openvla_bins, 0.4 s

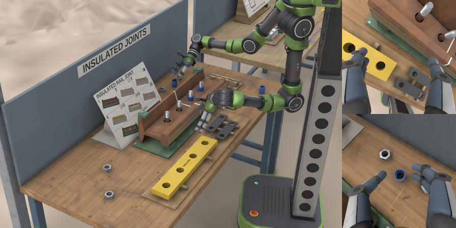R 28 -235 2859, -65 69 31, -16 -53 83, 54, tips 0 -36 146, 12 35 147, -12 35 147. L 134 21 2311, -47 62 63, 5 -69 72, 126, tips 0 75 145, 12 -74 147, -12 -74 147. Base. Camera 1415, 0 -84 -54

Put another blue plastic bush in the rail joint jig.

126 151 141 128 128 128 87 128 132 128 128 124 128 128 124 128 128 128 128 128 128 128 255 128 128 128 128 128 128 128 128 128 128 128 128
